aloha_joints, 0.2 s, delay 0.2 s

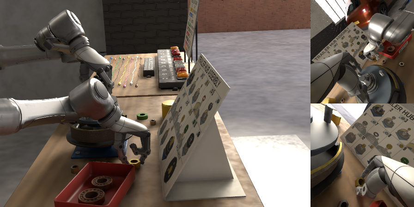R joints 81 58 -84 109 58 -52 59, 704 -136 18, 0 0 -100, 92 39 0, 15, tips 15 28 134, 16 72 136, 7 47 80, -11 43 72. L joints 80 44 -53 122 65 -88 62, 593 4 167, 0 0 -100, -87 49 0, 28, tips 15 -20 122, 17 -81 123, 7 -47 74, -11 -44 66. Torso joints 544. Base. Camera 789 -1104 487, -2 95 -30, 100 1 -4
[1.395, 0.761, -0.934, 2.134, 1.132, -1.530, 1.081, 0.27, 0.015, -0.020, 0.122, 0.017, -0.081, 0.123, 0.007, -0.047, 0.074, -0.011, -0.044, 0.066, 1.409, 1.009, -1.469, 1.903, 1.007, -0.913, 1.025, 0.15, 0.015, 0.028, 0.134, 0.016, 0.072, 0.136, 0.007, 0.047, 0.080, -0.011, 0.043, 0.072, 0.544, 0.000, 0.000, 0.000]

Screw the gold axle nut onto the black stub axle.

[1.448, 0.794, -0.876, 2.095, 1.223, -1.551, 1.027, 0.29, 0.015, -0.018, 0.122, 0.016, -0.082, 0.123, 0.007, -0.047, 0.079, -0.011, -0.043, 0.071, 1.409, 1.008, -1.469, 1.903, 1.008, -0.913, 1.025, 0.00, 0.016, 0.043, 0.130, 0.018, 0.058, 0.132, 0.007, 0.047, 0.077, -0.011, 0.043, 0.069, 0.544, 0.000, 0.000, 0.000]
